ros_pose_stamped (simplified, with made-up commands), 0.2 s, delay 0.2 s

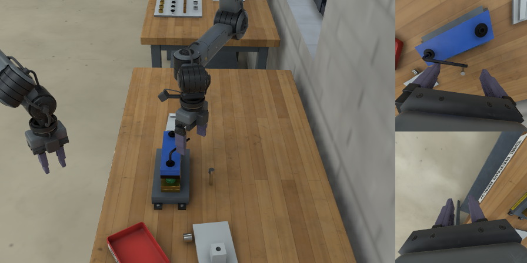R 360 -280 143, 0 0 -100, -45 89 0, 36. L 325 110 161, 1 0 -100, -74 68 0, 94. Base. Camera 1294 -39 963, -78 13 -62, 15 99 2
right_pose: {position: {x: 0.3599, y: -0.2798, z: 0.1434}, orientation: {x: -0.232, y: 0.973, z: 0.000, w: 0.001}}
right_gripper: {position: 0.0356}
left_pose: {position: {x: 0.3248, y: 0.1100, z: 0.1606}, orientation: {x: -0.403, y: 0.915, z: -0.001, w: 0.003}}
left_gripper: {position: 0.0940}
base: {forward: 0.0000, left: 0.0000, turn_left: 0.000}

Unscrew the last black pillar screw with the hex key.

right_pose: {position: {x: 0.3599, y: -0.2800, z: 0.1434}, orientation: {x: -0.232, y: 0.973, z: -0.001, w: 0.001}}
left_pose: {position: {x: 0.3182, y: 0.0573, z: 0.1607}, orientation: {x: -0.307, y: 0.952, z: 0.002, w: 0.002}}
base: {forward: -0.0001, left: 0.0000, turn_left: 0.000}
